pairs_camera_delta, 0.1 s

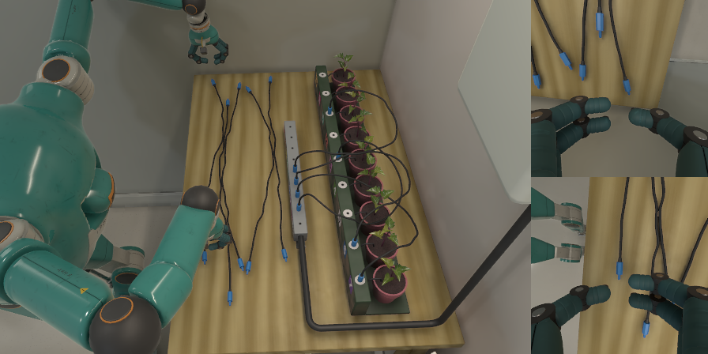R -146 161 1057, -10 47 88, 98 -13 17, 18, tips 0 -18 129, 12 17 131, -12 17 131. L -175 -374 1456, 12 51 85, -99 10 8, 18, tips 0 18 129, 12 -17 130, -12 -17 130. Base. Camera 1009, -1 -62 -78

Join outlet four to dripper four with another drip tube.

R: position x=-5 y=+16 z=+9 rotation rx=-8.2 ry=+0.4 rz=-4.8 grip=-1 thumb thumb_x=+0 thumb_y=+0 thumb_z=+0 index index_x=+0 index_y=+0 index_z=+0 middle middle_x=+0 middle_y=+0 middle_z=+0 | L: position x=-3 y=+13 z=+27 rotation rx=-3.1 ry=-6.8 rz=-0.6 grip=-1 thumb thumb_x=+0 thumb_y=+0 thumb_z=+0 index index_x=+0 index_y=+0 index_z=+0 middle middle_x=+0 middle_y=-1 middle_z=+0 | base forward=+0 left=+0 turn_left=+0.0
